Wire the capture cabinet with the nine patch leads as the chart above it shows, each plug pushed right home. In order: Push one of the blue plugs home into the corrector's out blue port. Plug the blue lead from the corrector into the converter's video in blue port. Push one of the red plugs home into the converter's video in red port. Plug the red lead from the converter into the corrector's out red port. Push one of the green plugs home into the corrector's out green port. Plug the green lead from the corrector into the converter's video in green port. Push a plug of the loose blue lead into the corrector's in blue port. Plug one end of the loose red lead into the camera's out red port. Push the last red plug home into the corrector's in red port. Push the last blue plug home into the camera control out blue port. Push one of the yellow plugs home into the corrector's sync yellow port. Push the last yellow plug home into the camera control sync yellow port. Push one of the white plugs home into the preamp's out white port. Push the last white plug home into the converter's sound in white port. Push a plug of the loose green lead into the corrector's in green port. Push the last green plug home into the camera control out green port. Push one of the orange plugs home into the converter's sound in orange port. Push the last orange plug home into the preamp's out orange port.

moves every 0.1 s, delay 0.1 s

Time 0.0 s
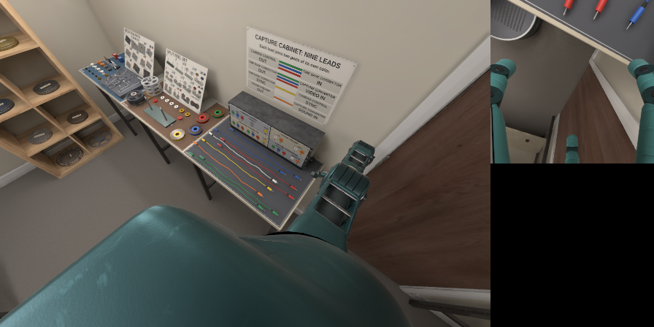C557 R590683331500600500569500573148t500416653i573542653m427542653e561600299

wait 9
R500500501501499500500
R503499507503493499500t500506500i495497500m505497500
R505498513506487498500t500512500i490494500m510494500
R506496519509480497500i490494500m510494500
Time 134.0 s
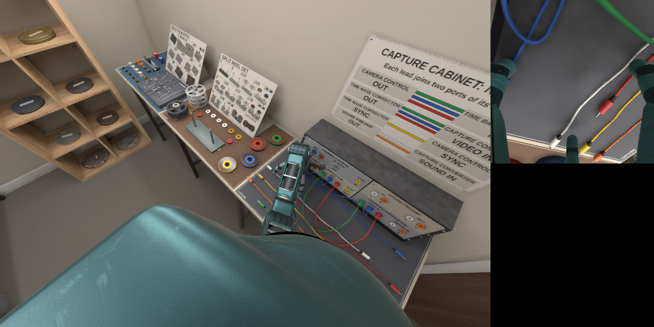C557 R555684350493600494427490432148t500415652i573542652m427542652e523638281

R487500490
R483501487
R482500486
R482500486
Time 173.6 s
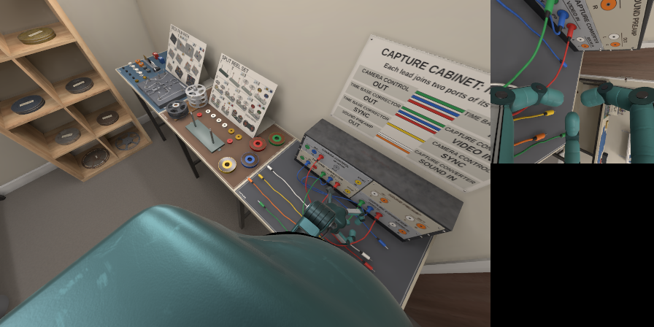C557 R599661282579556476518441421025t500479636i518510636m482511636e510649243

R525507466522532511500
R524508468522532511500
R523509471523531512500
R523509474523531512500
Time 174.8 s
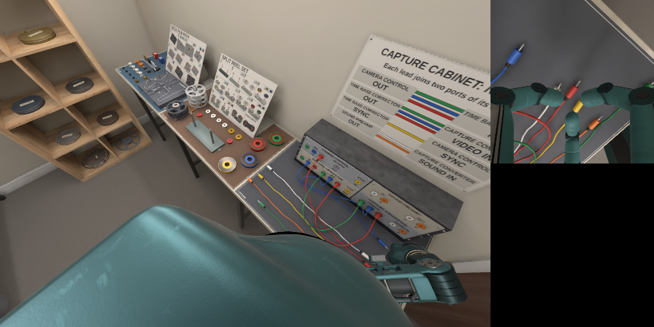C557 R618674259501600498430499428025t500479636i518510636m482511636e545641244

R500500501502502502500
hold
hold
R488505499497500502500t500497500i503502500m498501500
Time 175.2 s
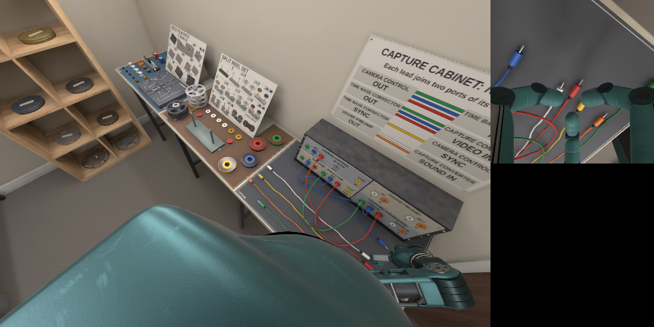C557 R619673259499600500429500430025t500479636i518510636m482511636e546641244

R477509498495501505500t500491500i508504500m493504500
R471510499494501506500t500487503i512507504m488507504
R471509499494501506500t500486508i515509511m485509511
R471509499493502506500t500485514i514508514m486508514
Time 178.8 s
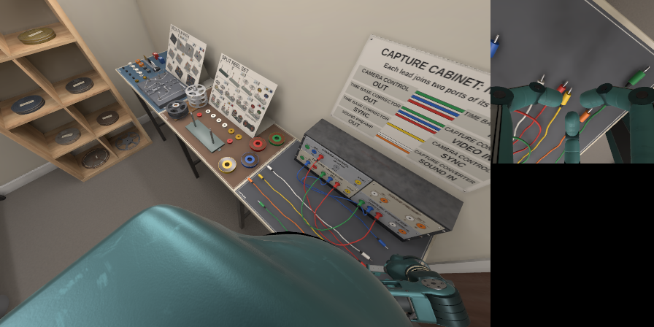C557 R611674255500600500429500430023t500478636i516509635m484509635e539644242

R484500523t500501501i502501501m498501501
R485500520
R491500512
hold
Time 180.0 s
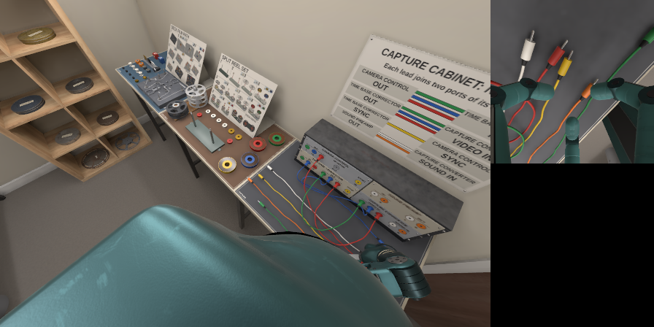C557 R594678257489599490428485432060t500463644i534520646m467519646e529647244

R488512496
R497514500
R501511501
R501506500t500498500
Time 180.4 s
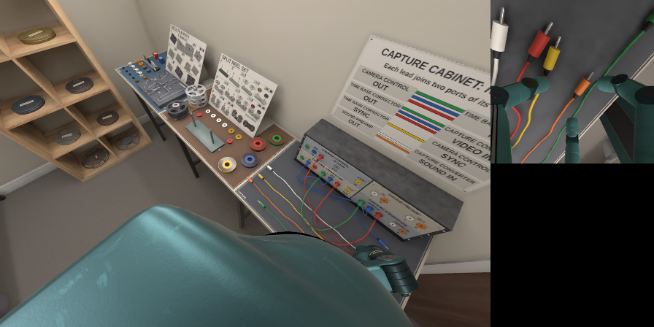C557 R591684257485598487428480433069t500459651i538522651m462522651e526647244

R500503500
R499501499
R497501495t500497501
R494501492
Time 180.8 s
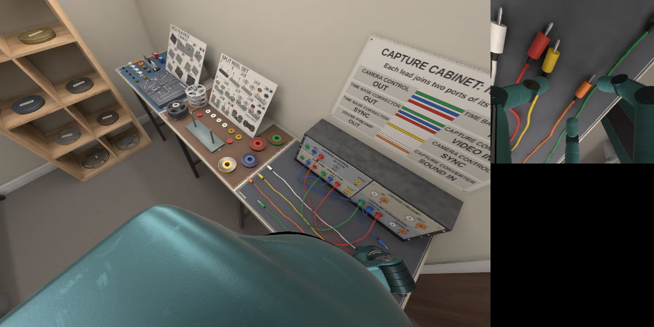C557 R591684256486598487428481433070t500457651i538522651m462522651e525648244

R493501489499500501500
R493502489
hold
R499502498t500503500
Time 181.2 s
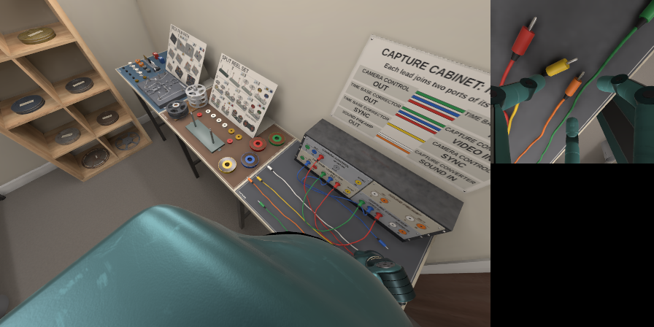C557 R589684253486598487428481433073t500453652i538522651m462522651e523648243

R500500500t500505499
R500497500
R500490499t500504499
R501483500500501499500t500504496i497498496m503499496
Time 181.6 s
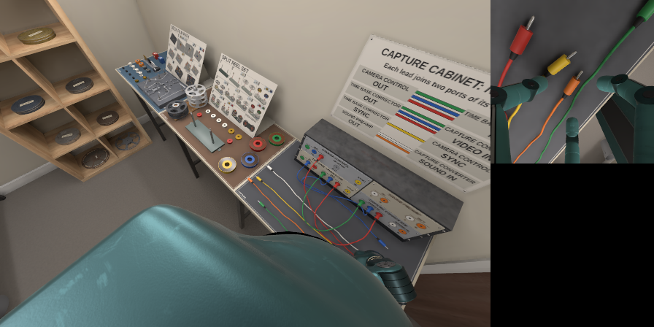C557 R589681253485598487428480433070t500458651i538522651m462522651e524648243

R507483503503503496500t500507492i492496489m507496489
R513486505507506492500t500511487i489494486m510494486
R516488506509508490500t500511489i490494489m510495489
R515489506508508490500t500508493i491495494m509495494
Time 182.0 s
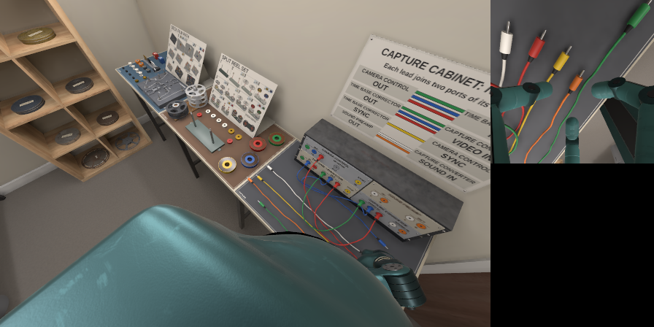C557 R594675255495600496422493438047t500468639i527516638m472516638e525648243

R509493504505504494500i492495498m509495498
Ri495497500m505497500
Rt500502500i496498500m504497500
Rt500505500
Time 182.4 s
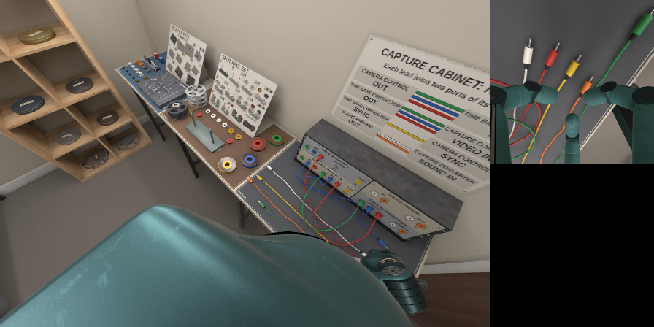C557 R596674256500600500419500441032t500473637i520511636m480511637e525648242

R500501501499500501500t500501500i503502500m497502500
R503504506497498503500t500493500i509505500m491505500
R505508513495496505500t500488505i514508508m486508508
R506509516495495507500t500483515i515509515m485509515
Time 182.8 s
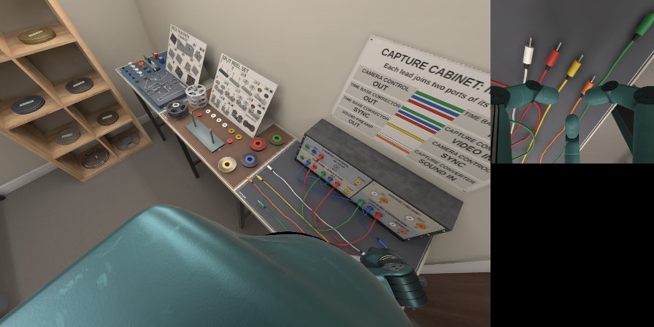C557 R598676259495600495422493438050t500467639i529517640m471517641e528647244

R507510516495495507500
R507509516494495507500t500493509
R506510515495495506500
R504512509497497503500
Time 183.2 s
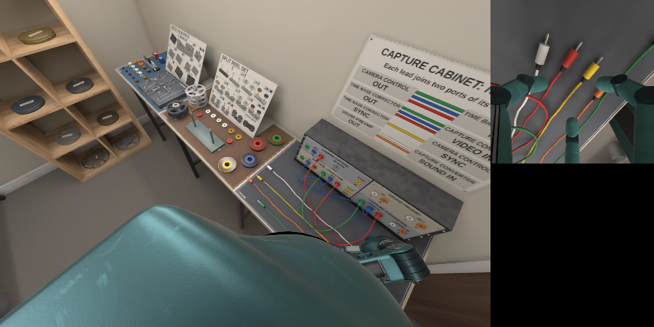C557 R600680265486598487427481434070t500457652i537522651m463522651e535645248

R502514504499499501500
R501511501
R500506500
R500503499t500499500
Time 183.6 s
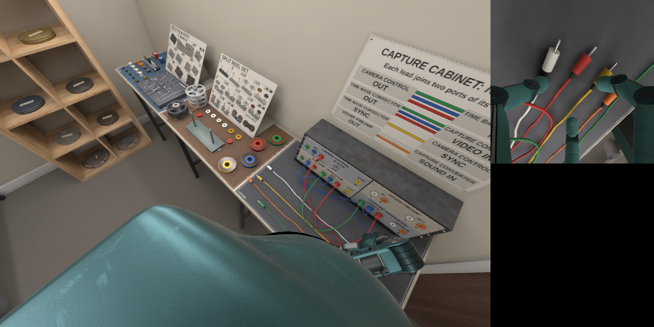C557 R601684266485598486428480433069t500458651i537522651m463522652e536645248

R502502497
R506501493t500498500
R510501489
R512501487
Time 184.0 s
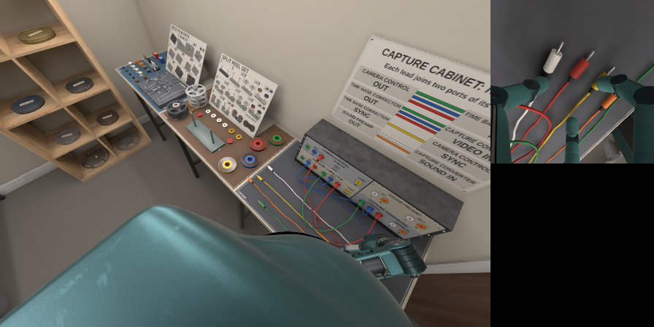C557 R604684263485598487428480433069t500458651i537522651m463522652e537644247

R513501487t500497501
R513501487
R512501487
hold
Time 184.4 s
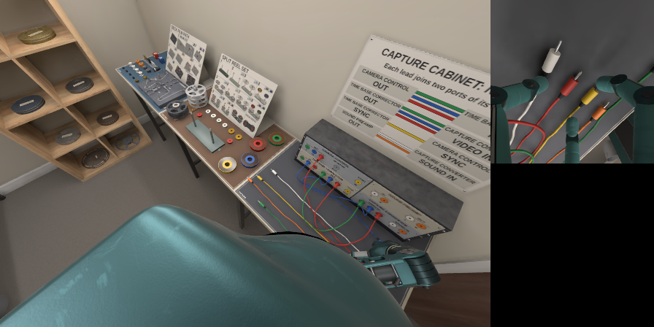C557 R608684258485598487428480433070t500457651i537522651m463522652e541643246

R501501498
R499499500
R499497500
R500490501
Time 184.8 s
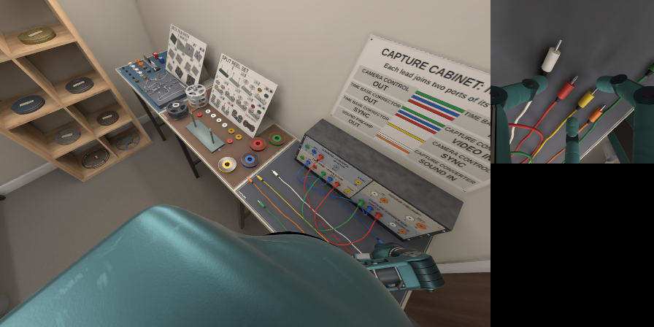C557 R608683258485598486428480433071t500455652i537522651m463522652e541643246

R501483501500499500500t500503496i498499496m502499496
R506484503503496498500t500508491i493496489m507496489
R511489505505493495500t500512487i490494486m510494486
R513492505506492494500t500512489i490495489m509495489
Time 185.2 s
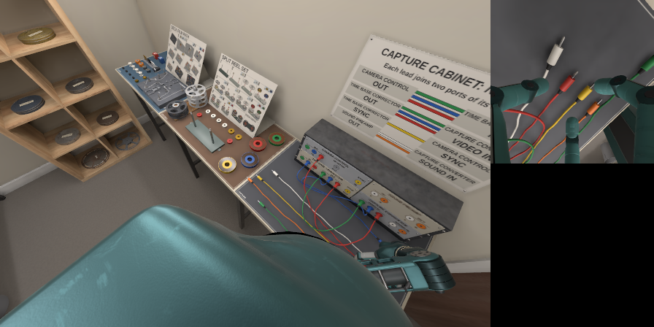C557 R611677260491599490432487427051t500465641i529517640m471517640e543642246

R513492506507492494500t500510493i491495494m509495494
R514492506507492494500i492495498m508495498
R513493505506492495500i495497499m505497499
R508495503504495497500t500502500i496497500m505497500
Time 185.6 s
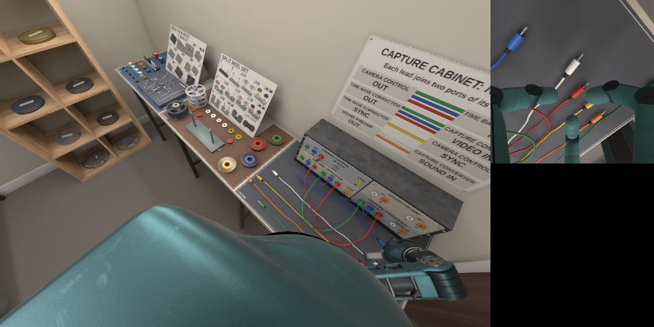C557 R616674262499600498440498420034t500473637i521512636m479512637e546641245

Rt500504500
Rt500504499i499499499m501499499
Rt500508496i493496495m507496495
R498502500t500500499i502501500m498501500
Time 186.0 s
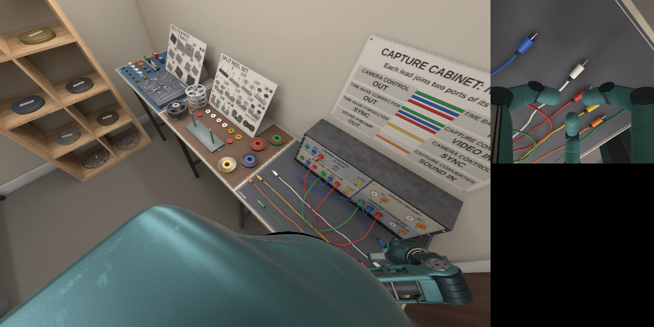C557 R617674263500600500441500419023t500479635i517510634m484510634e546641244

R492508500500503500500t500498501
R485515500500507500500
R481518500500509500500
R480518500500509500500
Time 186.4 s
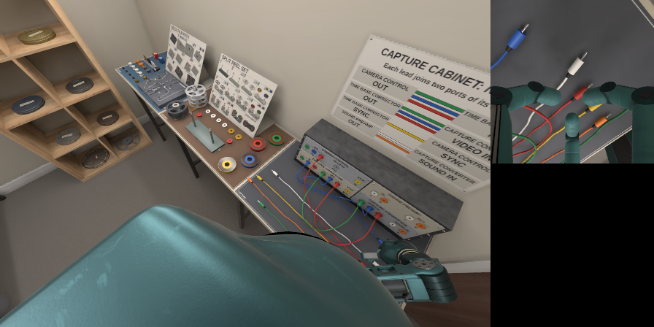C557 R611680263500600500433500426031t500476637i521512636m480512637e539644244

R481519500500509500500
R483519499500509500500
R490517499
R496516500
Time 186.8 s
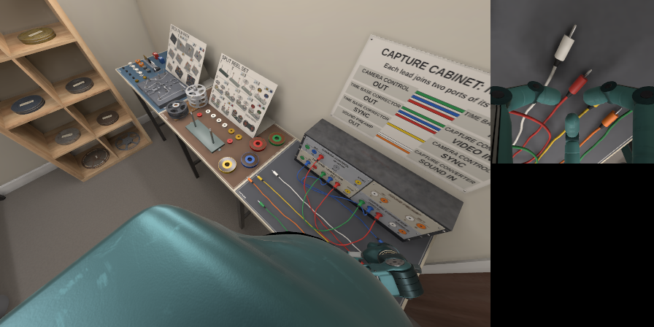C557 R605687262500600500426500432031t500476637i521512636m480512637e529647244

R500513500500500500500
R501509500
R500505500
hold
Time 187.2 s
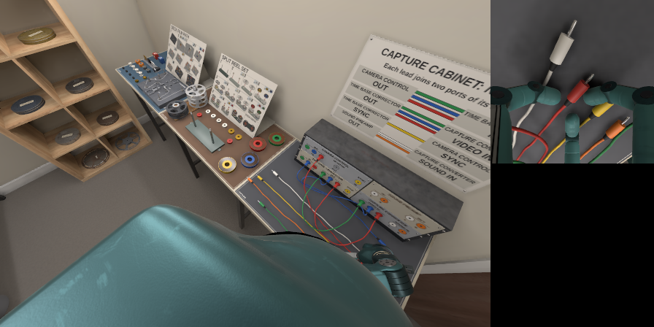C557 R605691262500600500426500432031t500476636i521512636m480512636e528647244

hold
Rt500504500i498499500m502499500
Rt500506500i496498500m504498500
hold
